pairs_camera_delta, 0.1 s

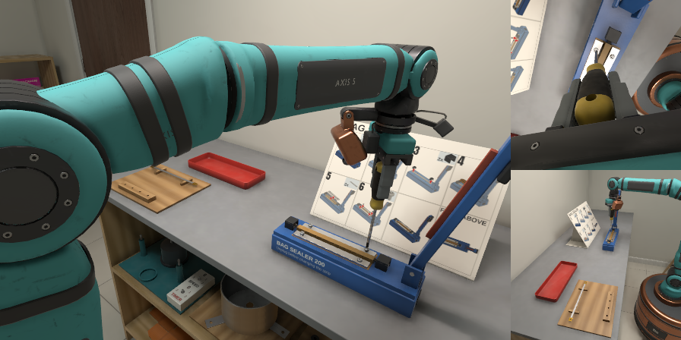R 248 35 629, -1 90 43, -3 43 -90, 31. Base. Camera 518, 2 -91 -42

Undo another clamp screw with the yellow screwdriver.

position x=+0 y=+1 z=+1 rotation rx=-0.6 ry=+32.4 rz=+15.2 grip=-31
